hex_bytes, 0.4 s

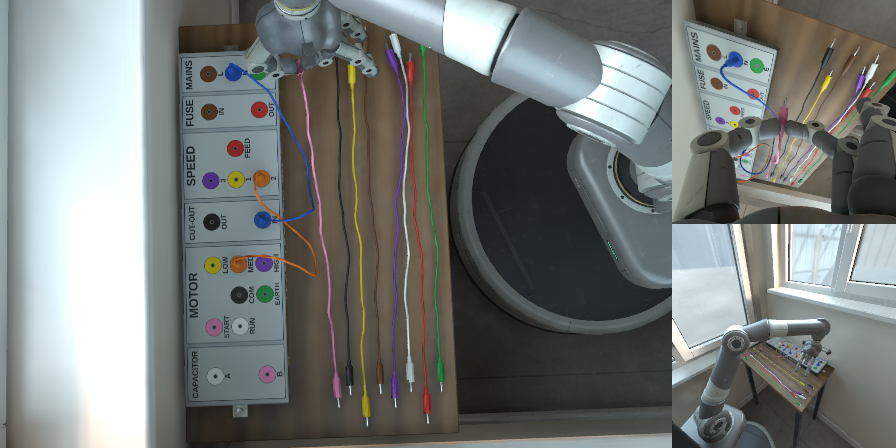R -69 1224 376, -4 98 -19, 96 8 26, 4, tips 0 -16 159, 30 101 173, 0 11 160, -30 101 173. Base. Camera 1373, -1 99 12, 100 1 0

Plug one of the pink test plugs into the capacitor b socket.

6C36277CC87628C98BFFF8008197E98007EE8038007E47E7800800800800800800
